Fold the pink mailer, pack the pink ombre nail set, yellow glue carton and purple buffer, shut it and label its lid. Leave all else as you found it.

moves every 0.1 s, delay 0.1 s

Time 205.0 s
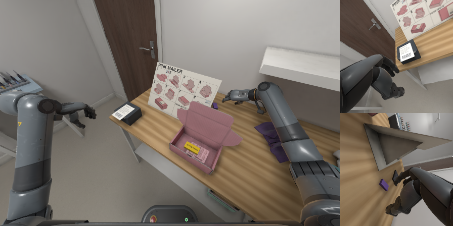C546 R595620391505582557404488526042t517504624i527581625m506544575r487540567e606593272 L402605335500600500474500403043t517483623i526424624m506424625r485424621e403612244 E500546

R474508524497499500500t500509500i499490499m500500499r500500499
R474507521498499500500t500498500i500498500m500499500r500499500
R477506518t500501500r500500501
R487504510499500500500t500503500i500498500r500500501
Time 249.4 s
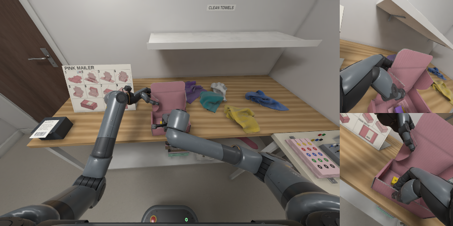C546 R494628340486599498485499599000t516541623i524554625m506554624r487554621e586602282 L483601372588547496495500400041t517488623i526431625m506429624r486433621e431617268 E500546

Lt500499501i500499500m500504501r501506500
L500500500m500504501
Lm500505500r500505500
Lm500506500r500501500
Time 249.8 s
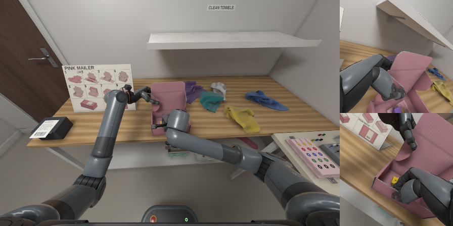C546 R494628340486599498485499599000t516541623i524554625m506554624r487554621e586602282 L484600372588547496496500400039t516488624i525432625m506434625r486439621e431617268 E500546

Lm500506500
L500501501500501500500t501492499i500502499m500501499
L499500501500502500500t502478497i499509498m500503498r500501499
L498500501500503500500t503467493i499515496m500507496
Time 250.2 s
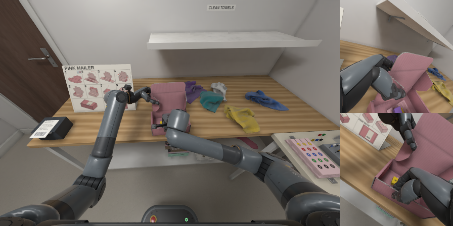C546 R494628340486599498485499599000t516541623i524554625m506554624r487554621e586602282 L484600372588547496495500400037t516488624i525432625m506439625r486440621e431617268 E500546

L498500501500504500500t503467491i499516495m500510495r500502499
L498500501500504500500t501480493i499514495m500511495r500503499
Rt505527488m500494497 L497500501499504500500t501484495i499515495m500513496r500503499
Lr500503499
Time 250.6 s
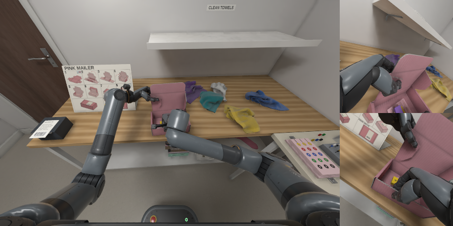C546 R493627340486599498485499599000t516541623i524554625m506554624r487554621e586602282 L483600372588547491490501401004t518463620i525442622m506444622r486442620e430615270 E500546

L498500500500501500500t501482494i499516495m500513496
Lt501479492i499517494m500514495
Lt501477491i499517493m500515494r500501500
Lt502476490i499518492m500515493
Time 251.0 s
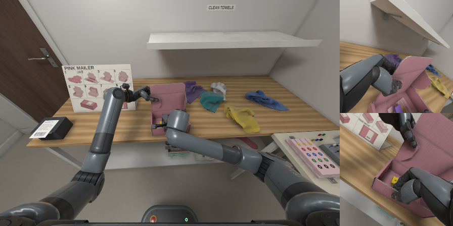C546 R493627340486599498485499599000t516540623i524554625m506554624r487554621e586602282 L483600372588547489487500401004t517466622i524446623m506447624r487445619e429615271 E500546

Rt504523490i499486494m500495498
Rt502510497i500494498m500498499r500498499
Rt500499500i500501500m500501500r500501500 Lt502474490i499516493r500501500
Rt500499500i500501500m500501500
Rt500498500i500502500m500502500r500502500
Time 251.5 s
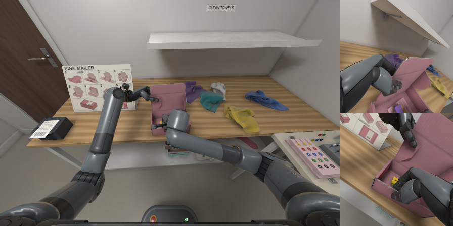C546 R493628340486599498485500599000t516539624i524555625m506555624r487555621e586602282 L483600372587547489488500401003t517467622i524447624m506448624r487446619e429615271 E500546

Rt500498500i500502500m500502500r500502500
Rt500496500i500505500m500505500r500505500
Rt500490500i501509500m500510500r499509500
Rt500486500i501513500m500514500r499509500
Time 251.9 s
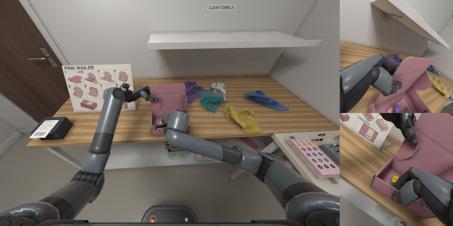C546 R494629340486599498485500599007t516536624i525559625m506559624r486559621e586603281 L483599372588547489487500401003t517467622i524447624m506449624r487447619e429615271 E500546

Rt500483500i502516500m500516500r499512500 Lt501474489i499516492r500501500
Rt500482500i502517500m500517500r499514500
Rt500485499i501515499m500515500r498518500
Rm500509500
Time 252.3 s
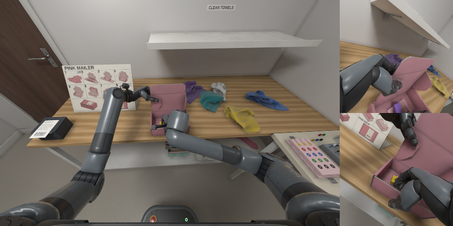C546 R494629340486599498485500599046t516516624i526578625m506579625r485575621e586603281 L483599372588547489487500401003t517467622i524447624m506449624r487447619e429615271 E500546

Rt500495500
hold
hold
R500499500
R500486500
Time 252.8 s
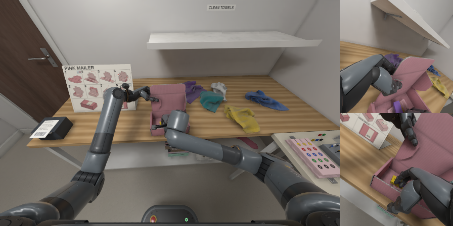C546 R494629340486599498485500599060t516509624i527585624m506585624r484585621e586603281 L483599372588547489487500401003t517467622i524447624m506449624r487448619e429615271 E500546

R501469500501500500500
R502457499503499501500i500500501 L500502496504500500500t500474490r500501500
R504451499505498503500e505487509 L501502491509500501500
R506447498507497503500 L502503486512500502500e505511481
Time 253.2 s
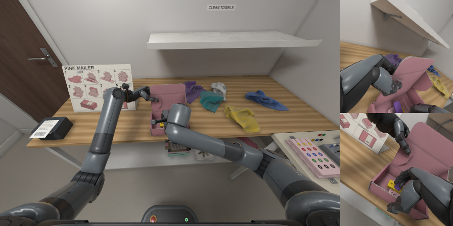C546 R494617339485599500485498599060t516509624i527585624m506585624r484585621e585600284 L483600371588547490487502401003t517467622i524447624m506449624r487448619e429615269 E500546

R507446497508497504500 L502503485514500502500
R506447497508497504500 L502505485515500502500
R506447498508496504500 L502506485515500503500
R506452498508496503500 L502508484515500503500
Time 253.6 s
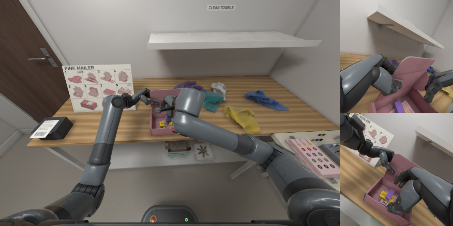C546 R497594339479597510481486597060t516509624i527585625m506585624r484585621e588595287 L483600366586551500488522403003t516467622i524447624m506449625r487448619e431620261 E500546

R506461498506498503500 L503509485514501502500
R503475500504499502500 L503510486514501502500e496506476
L502511487515500502500e488503476
R498504511498500500500 L502512487515500502500e489502476
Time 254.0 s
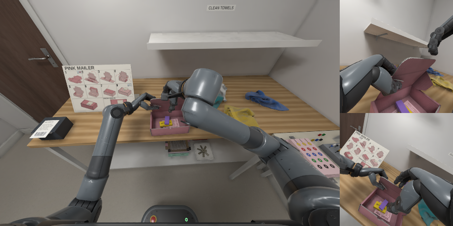C546 R499577338475595518478476595060t516509624i527585625m506585624r484585621e589591290 L484602360584553512486542410003t516467623i524447624m506448625r487448619e430623251 E500546

R496509522495500499500 L502514488514500502500
R495512529493500498500 L502513490512500502500m500515492r500501500
R495513531492500498500 L502512493510500502500
R495512530493500499500 L502509496506501501500
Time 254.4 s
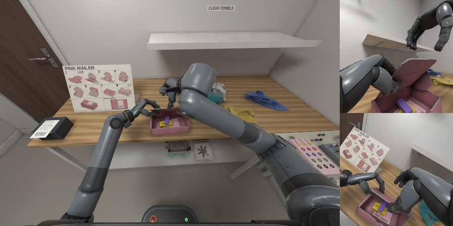C546 R497580346476596512477482596060t516509624i527585625m506585624r484585621e586590293 L485606355583551523485559421003t516468623i524448623m506448625r487448620e428624242 E500546

R496511527494500499500
R497507518e495494506 L501504501500500500500r500503499
R499503507499500500500e500496503 L501503501
hold
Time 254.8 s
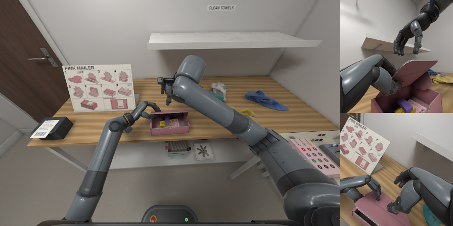C546 R495585356478598504477491597060t516509624i527585625m506585624r484585621e582587296 L485607353582550526484564425003t515468623i524448623m506448625r487448620e428624239 E500546

hold
R496509501500503500500
R492518499500506500500
R494520492
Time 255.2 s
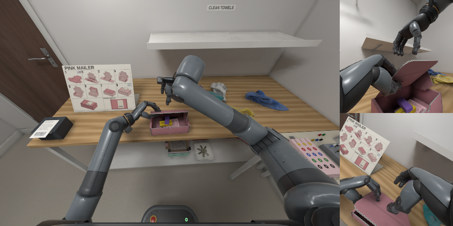C546 R495586356478597504479491597060t516509624i527585625m506585624r484585621e582587296 L485607353582551526484564425003t515468623i524449623m506448625r487448620e428624240 E500546

R498518485
R501517482501500500500
R502518484503500501500
R501521486505500501500
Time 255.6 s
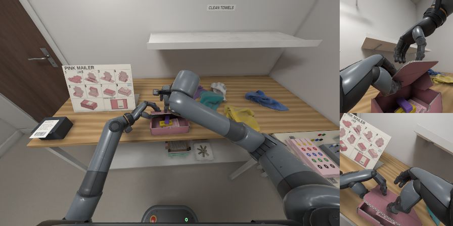C546 R493593351478597506482490598059t516510624i527585625m506585624r484585621e583592293 L485607353582551526484564425003t515468623i524449623m506448625r487448620e428624239 E500546

R501521488505500500500t500496500 L500499501500500500500t503472488i499511494m500515491r500504498
R501515492503500500500 Lt505470488i499508496
Rt499494499 Li500505498
Rt499492499
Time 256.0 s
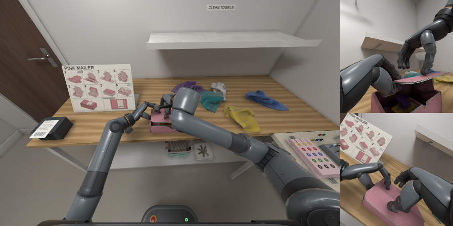C546 R494600346477597512483484597056t518513624i527585625m506585624r484585621e586597287 L485608353582551526484564425004t512472623i523454621m506449625r487447620e428624239 E500546

Rt498491500 L499498501
R500505500500501500500t498491500 Lt507468488i500504498
R498511500501504500500t498490500
R496517500501506500500t498490500
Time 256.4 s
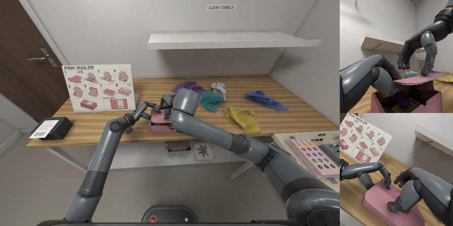C546 R494600346476596512483484597056t518512623i527585625m506585624r484585621e587597286 L485608353582551526484564425004t513472623i523454621m506449625r487447620e428624239 E500546

R496520502503505500500t499490500
R498520504506503500500 Lt508468487i500503498
R500513503505501500500
Rt500499500
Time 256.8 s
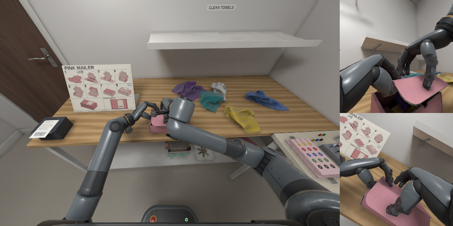C546 R493607347477596518490479597066t516503623i527585625m506585624r484585621e585600284 L485608353582550526484565425004t513471623i524453621m506449625r487447620e428624239 E500546

R500504501t500502500
R500504501t501503501
Rt501504501
Rt501505501 Lt508469488r500505497
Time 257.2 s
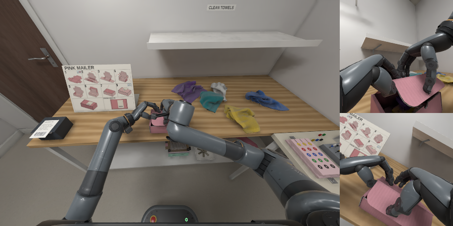C546 R492607347477595519490478597066t516502623i527585625m506585624r484585621e586600284 L485608353582550526484565425004t514471623i524453621m506449625r487447620e428624239 E500546

Rt501506500
Rt502506500
Rt502506500
Rt502506500
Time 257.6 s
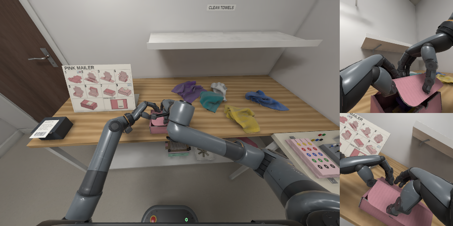C546 R493607347477595519490478597064t516505623i527585625m506585624r484585621e586600284 L485608353582550526484565425004t514471623i524452621m506449624r487448619e428624240 E500546

Rt503506500
Rt503507500
Rt503507501
Lt508469488i500504499m500515491r500503498
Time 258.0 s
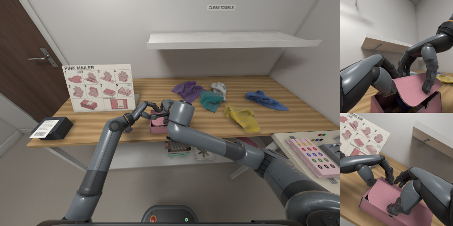C546 R493608347477595519490478597062t516507623i527585625m506585624r484585621e586600284 L485608353583550526484565425003t514470623i524452621m506449624r487448619e428624240 E500546

hold
hold
R500502503502500500500t503506500
R500504507506499501500t503507500
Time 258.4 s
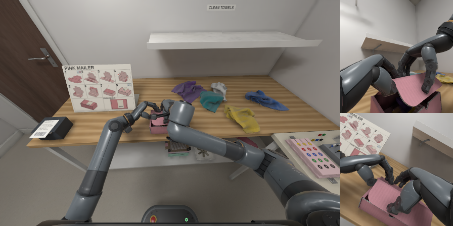C546 R493608347477595519490478597061t516508624i527585625m506585624r484585621e586600284 L485608353583550526484565425003t515470623i524452622m506449625r487448619e427624240 E500546

R500507511511498502500e509501492
R500507513514499502500t503507500
R500505513513500501500t504508500
R499504510508500501500
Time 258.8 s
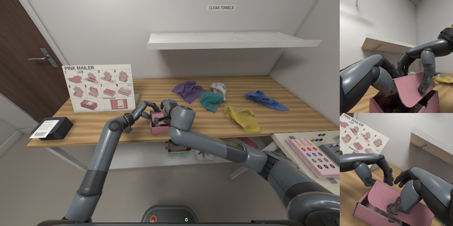C546 R493609351475592531488465593062t516507623i527585625m506585624r484585621e589601281 L485608354583550526484565426003t515470623i524451622m506449624r487449618e427624240 E500546

Rt504510500 Lt508469488r499500500
hold
Rt505511500
L503502498498500501500
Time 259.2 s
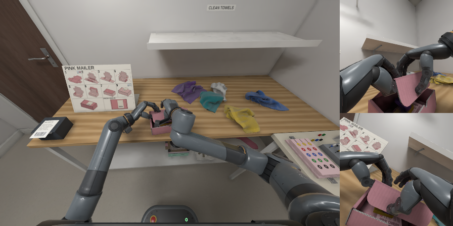C546 R493609353474590536487460591062t516506623i527585625m506585624r484585621e589601280 L485608354583550527484565426003t516470623i524451623m506450624r487450618e427624240 E500546

R499502505500496500500 L503505495501500502500
R499502507498491500500t505511501 L504508493505500502500
R499502507497489500500 L504511491508500503500t506470488i500507497m500515491r500497502
R500504506497491500500t505513501 L504514491509500504500
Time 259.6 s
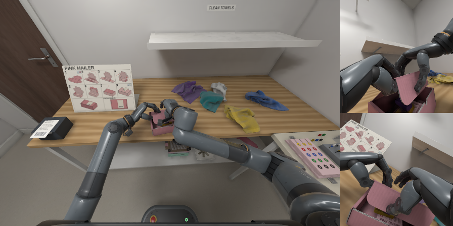C546 R493610353472591531479463590064t516504623i527585625m506585624r484585621e591600280 L485609353582549530484570431003t517469623i524450623m506449624r487450618e428624238 E500546

R500507504496495500500t504516500 L504516491509500504500
R499509502494499499500t503518500 L504517492509501503500t504471488r500501500
R499510502492500498500t502519499 L503516493508501503500
R499509503492500498500t502520499 L503515495506501503500
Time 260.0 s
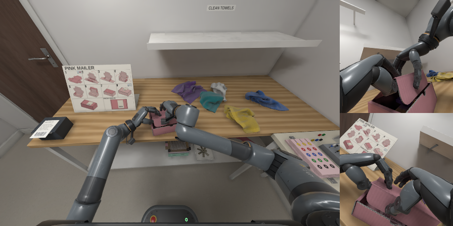C546 R493615353472594521472471592065t518504624i527585625m506585624r484585621e593597282 L486613350580546539481580443004t517469623i524449623m506448624r487448619e429625234 E500546

R500503504495501499500t502520499 L502512496
hold
Rt501512500i500501500 L502507498498501501500
R499497504500500500500t500509500i500498500m500498500r500499500e500495505
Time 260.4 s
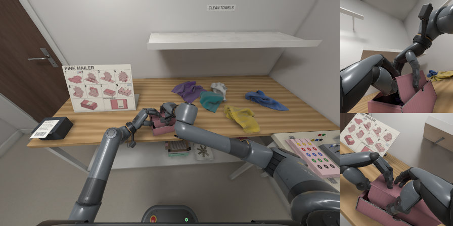C546 R493618353474595515472477593062t518506624i527585625m506585624r484585621e592597283 L486614350579545541481583448004t517468623i524449623m506448624r487448619e430625232 E500546

Rt500512500i500496500m500497500
Rt500517499i500493499m500496499r500498500
R500497503t501519499i500494500m500496500r500498500 Lt503478492i500507497m500513493
R500499501t501517499i500497500m500497500 L501503499t501492498i500502499m500505498
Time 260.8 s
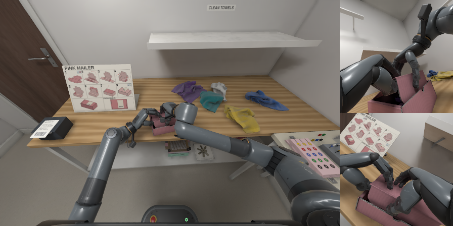C546 R493617353474595515472478593060t517505624i527580625m506584624r484584621e592596284 L486614349580545541481583448004t517468623i524449623m506448624r487448619e430625232 E500546

R500501500t501512500i500502500m500499500 L499500500t500501500i500499500m500499500r500499500
R500502500t501508500i500504500r500499500 L494498500t500501500i500499500r500498500
R500503501t501506500i500504500r500499500 L487496499t500501499i500498500m500497500r500497500
Rt500504500i500503500m500498500r500499500 L481497497t501501499i500497500m500497500r500497500
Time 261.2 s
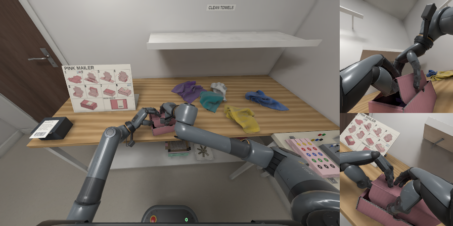C546 R492617352473595516472477593060t517508624i527581625m506586624r484586621e592596283 L484613349580546540479582447008t516471624i524447623m506447624r487447619e429625233 E500546

Rt500503500i500503500r500499500 L477499496t501504499i501492500m500492500r499492501
Rt499502500 L476499495t501503500i501491501m500490500r499491501
Rr500499500 L475498494t500501500i501492501r499492501
R500503501t500506500i500499500 L471494492t500499500
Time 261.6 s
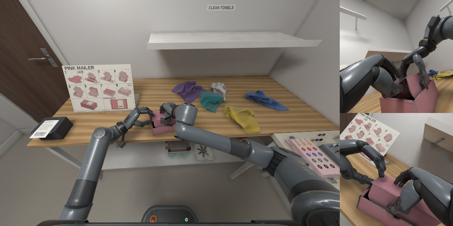C546 R492617352474595516472477593063t517506624i527584625m506587624r484586621e593596283 L475612347579546540479582446020t517475623i525439624m506438624r486439620e425624231 E500546

Rt500508500i500498500m500496500 L468489492t500496500r500498501
L469487492
L473488493i500499500
L484493497
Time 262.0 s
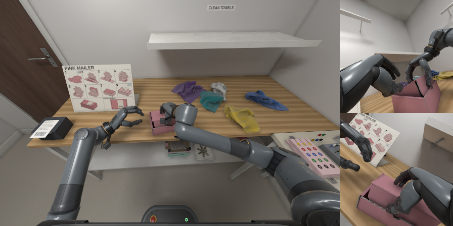C546 R492618352474595516472477593062t517506624i527583625m506587625r484587621e593596283 L462608344579546540479582446020t517472623i525436624m506436624r486436621e421623227 E500546

L495498500t500499500
hold
hold
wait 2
L500501502
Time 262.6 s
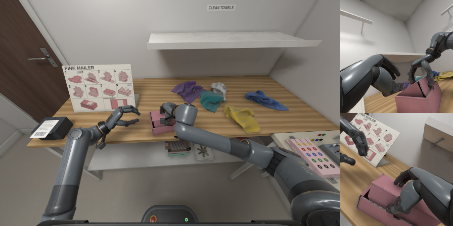C546 R492618352474595516472477593062t517506624i527582625m506587625r484587621e592596283 L459606343579546539479582446019t517471623i525436624m506436624r486436621e419622227 E500546

hold
hold
hold
R500508501
R500512500
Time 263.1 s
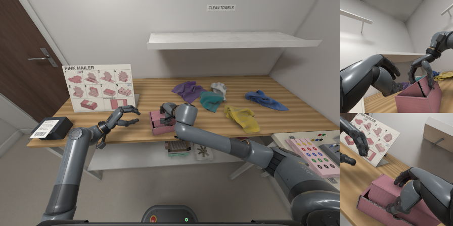C546 R492618352474595516472477593062t517506624i527582625m506587625r484587621e592596283 L459607343579546539479582446019t517471623i525436624m506436624r486436621e419622227 E500546

R501512500
hold
hold
R500507501t500506500i500501500m500498500r500500501
